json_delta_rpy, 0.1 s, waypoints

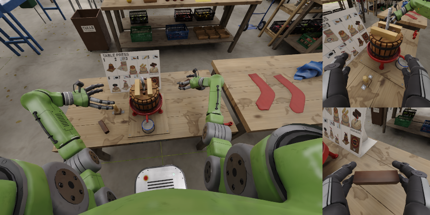R 699 -246 139, 66 46 -59, 57 -82 0, 83, tips 18 -54 148, 18 45 147, -18 58 147, -18 -59 147. L 524 248 259, 42 -73 -53, -87 -50 0, 126, tips 18 74 147, 18 -74 147, -18 -74 147, -18 74 147. Base. Camera 102 -8 759, 53 -6 -84, -11 -99 0

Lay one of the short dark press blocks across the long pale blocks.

{"right": {"position": {"x": -0.2, "y": -0.1, "z": 0.2}, "rotation": {"roll": 0.1, "pitch": 0.3, "yaw": -0.4}, "thumb": {"thumb_x": 0.0, "thumb_y": -0.9, "thumb_z": 0.1}, "index": {"index_x": 0.0, "index_y": 0.4, "index_z": 0.0}, "middle": {"middle_x": 0.0, "middle_y": -11.4, "middle_z": 1.0}, "ring": {"ring_x": 0.0, "ring_y": 11.0, "ring_z": 1.0}}, "left": {"position": {"x": -0.1, "y": -0.3, "z": 0.2}, "rotation": {"roll": -0.2, "pitch": 0.1, "yaw": -0.2}, "thumb": {"thumb_x": 0.0, "thumb_y": 0.5, "thumb_z": 0.7}, "index": {"index_x": 0.0, "index_y": -0.4, "index_z": 0.3}, "middle": {"middle_x": 0.0, "middle_y": -0.2, "middle_z": -0.1}, "ring": {"ring_x": 0.0, "ring_y": -0.1, "ring_z": 0.1}}, "base": {"forward": -26.1, "left": 9.7, "turn_left": 0.0}}
